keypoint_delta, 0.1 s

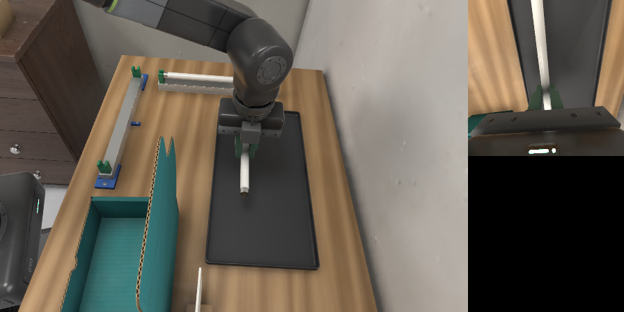R 58 486 374, 0 100 0, 100 0 -3, 15. Camera 567, 6 80 59, 100 -7 0

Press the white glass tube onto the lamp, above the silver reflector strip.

R453498521507500501492500502
